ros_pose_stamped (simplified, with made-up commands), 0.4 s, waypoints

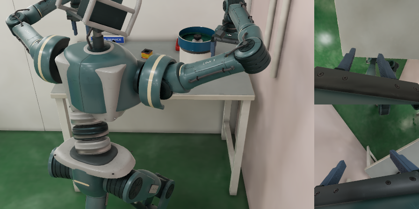R 331 -374 315, 0 0 -100, 0 100 0, 110. L 451 376 248, 0 0 -100, 19 -98 0, 54. Base. Camera -916 -646 977, 75 34 -57, 41 -91 -2
right_pose: {position: {x: 0.3306, y: -0.3745, z: 0.3154}, orientation: {x: 0.000, y: 1.000, z: 0.001, w: 0.001}}
right_gripper: {position: 0.1100}
left_pose: {position: {x: 0.4511, y: 0.3762, z: 0.2476}, orientation: {x: -0.996, y: -0.095, z: 0.001, w: 0.002}}
left_gripper: {position: 0.0543}
base: {forward: 0.0000, left: 0.0000, turn_left: 0.000}

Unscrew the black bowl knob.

right_pose: {position: {x: 0.3306, y: -0.3743, z: 0.3156}, orientation: {x: 0.000, y: 1.000, z: 0.000, w: 0.000}}
left_pose: {position: {x: 0.4510, y: 0.3764, z: 0.2475}, orientation: {x: -0.996, y: -0.095, z: 0.000, w: 0.002}}
base: {forward: 0.0429, left: 0.0112, turn_left: -0.244}
